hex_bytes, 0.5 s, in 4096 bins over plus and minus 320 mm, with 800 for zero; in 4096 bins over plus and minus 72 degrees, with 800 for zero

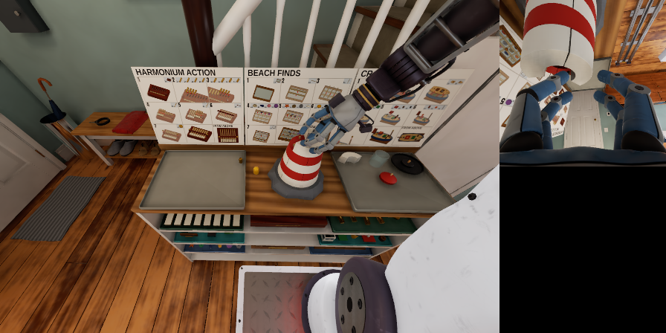R 175 325 389, -58 81 6, -14 -3 -99, 42, tips 19 -28 147, 18 30 146, -18 26 147, -18 -25 146. Base. Camera 552, 0 76 66, 100 0 0

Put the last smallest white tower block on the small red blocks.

9ED6776F685D7DC83CB7A8008008008007F0800800800800800800800800800800
